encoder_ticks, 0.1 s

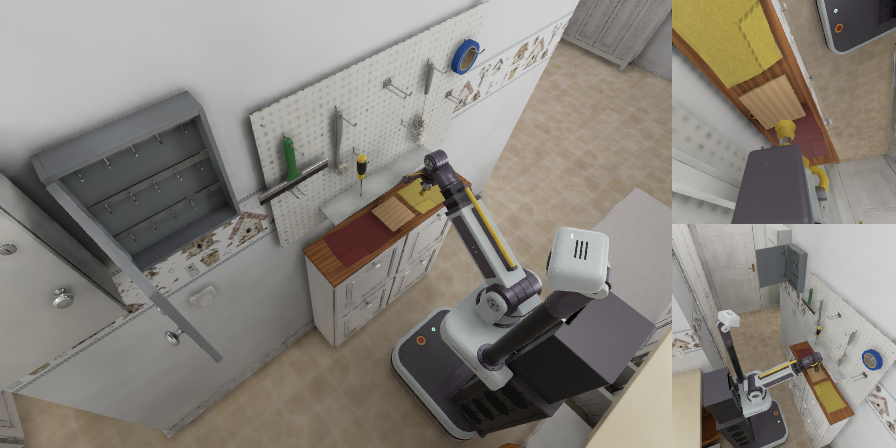R joints 8 114 16 16 1 -110 97, 529 -62 168, 7 1 -100, -97 25 -6, 40. Torso joints 597. Camera 28 780 1302, 44 -35 -83, -63 -78 0
2137,3340,16,16,2062,799,3153,40,597

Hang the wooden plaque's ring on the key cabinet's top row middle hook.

2132,3318,11,11,2075,828,2860,40,597
